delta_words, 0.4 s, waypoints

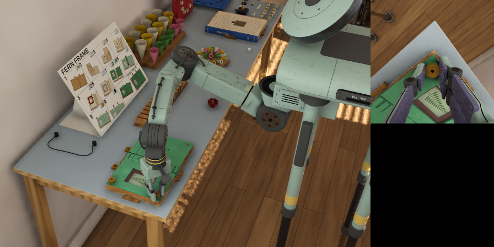R -77 1170 1078, 0 100 0, -88 0 -47, 22. Base. Camera 1220, 1 63 77, 100 -1 0

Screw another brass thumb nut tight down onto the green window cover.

R cw 19 close 3 B499500500
